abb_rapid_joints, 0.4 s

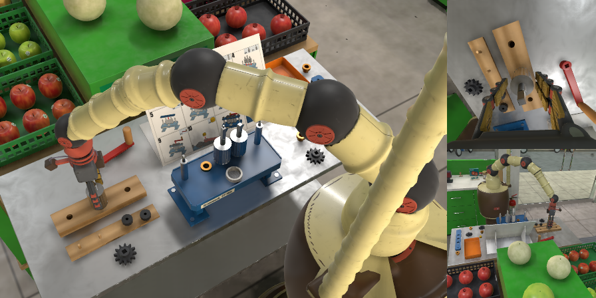R joints -40 53 23 59 0 45 147, 590 470 84, -1 -1 -100, 95 -30 -1, 68. Torso joints 312. Base. Camera -171 591 1233, 48 -36 -80, -56 -83 3
MoveAbsJ [-39.9,52.9,23.2,59.0,0.1,45.1,147.2], vmax, fine, tool0;
g_MoveTo 67.9;
Set_torso [311.6];
Set_base [0.0,0.0,0.0];

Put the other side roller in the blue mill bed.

MoveAbsJ [-39.9,53.3,23.5,58.9,0.3,44.2,147.0], vmax, fine, tool0;
Set_base [0.0,0.1,0.0];
